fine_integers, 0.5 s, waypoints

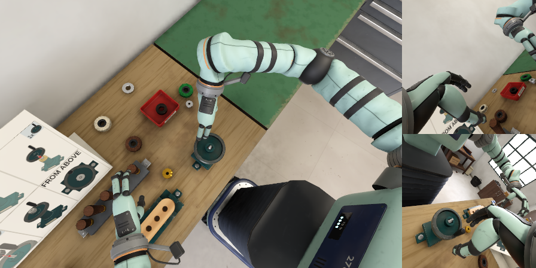R 481 -51 174, -1 0 -100, -43 90 0, 54, tips 13 6 105, 18 72 106, 4 72 105. L 504 189 221, 42 -39 -82, -78 30 -55, 60, tips 12 -3 104, 18 -75 105, 3 -75 105. Base. Camera 399 123 710, 13 -26 -96, -77 -64 6
48140,-5146,17359,6974,-30572,-56,5392,1278,588,10469,1792,7233,10558,369,7246,10548,50421,18921,22141,-15381,24080,-8681,6015,1244,-259,10447,1778,-7539,10504,322,-7530,10484,0,0,0

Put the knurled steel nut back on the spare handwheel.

58103,-11192,16688,5188,-30917,-25,5403,1319,532,10460,1791,7300,10554,374,7319,10542,50435,18903,22145,-15407,24062,-8682,6063,1251,-271,10450,1793,-7617,10516,326,-7486,10481,17,-8,-1
